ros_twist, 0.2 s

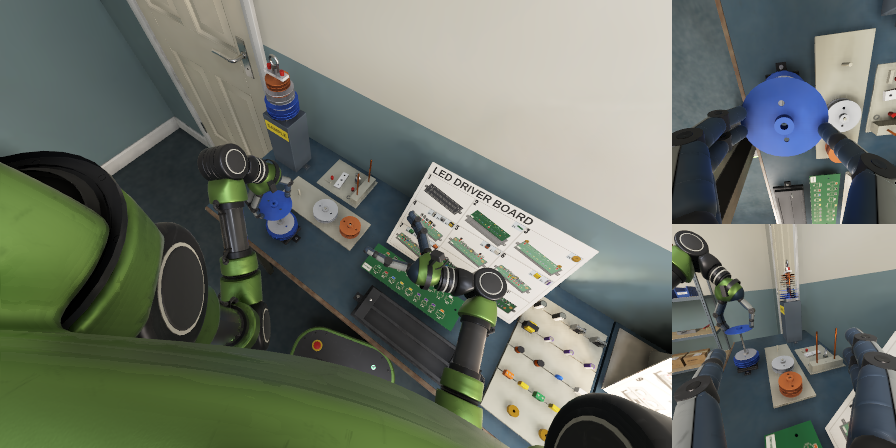R 418 -12 221, 53 85 0, 85 -53 0, 126, tips 0 -75 146, 12 74 147, -12 74 147. L 427 327 176, 0 1 -100, 86 -51 0, 78, tips 0 47 145, 12 -48 146, -12 -48 146. Camera 92 22 848, 43 15 -89, 33 -94 0

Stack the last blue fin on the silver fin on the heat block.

right_twist: {linear: {x: 0.000, y: 0.000, z: 0.000}, angular: {x: 0.00, y: 0.00, z: 0.00}}
right_gripper: {position: 0.126}
right_thumb: {thumb_x: 0.000, thumb_y: 0.000, thumb_z: 0.000}
right_index: {index_x: 0.000, index_y: 0.000, index_z: 0.000}
right_middle: {middle_x: 0.000, middle_y: 0.000, middle_z: 0.000}
left_twist: {linear: {x: 0.002, y: 0.001, z: -0.066}, angular: {x: 0.00, y: 0.00, z: 0.00}}
left_gripper: {position: 0.063}
left_thumb: {thumb_x: 0.000, thumb_y: 0.000, thumb_z: 0.000}
left_index: {index_x: 0.000, index_y: 0.000, index_z: 0.000}
left_middle: {middle_x: 0.000, middle_y: 0.000, middle_z: 0.000}
